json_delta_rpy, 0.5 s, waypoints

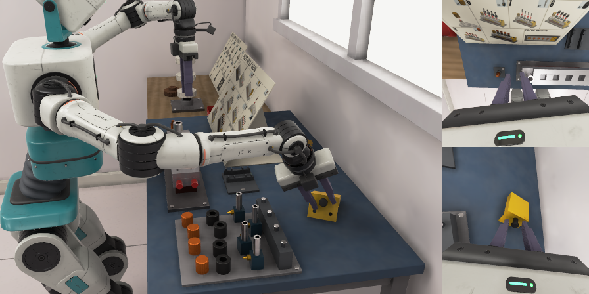R 645 -441 48, 52 23 -82, 83 -36 42, 36. L 430 100 189, 0 0 -100, 3 -100 0, 26. Base. Camera 142 -1243 627, 26 87 -43, 96 -29 -1

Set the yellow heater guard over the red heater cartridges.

{"right": {"position": {"x": 0.6, "y": 1.9, "z": -2.0}, "rotation": {"roll": -0.1, "pitch": -0.1, "yaw": 0.4}, "grip": 0.00}, "left": {"position": {"x": 0.0, "y": -0.3, "z": 0.6}, "rotation": {"roll": -0.1, "pitch": 0.1, "yaw": 0.0}}, "base": {"forward": -0.6, "left": 0.1, "turn_left": 0.0}}
